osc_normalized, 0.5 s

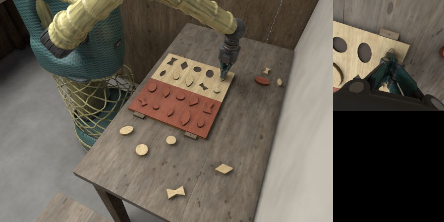R 743 90 51, 1 0 -100, 100 4 1, 0. Base. Camera 906 -813 852, -29 55 -78, 88 47 0

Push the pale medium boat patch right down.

[0.002, -0.003, -0.067, 0.000, 0.000, 0.000, 1.00, 0.000, 0.000, 0.000]
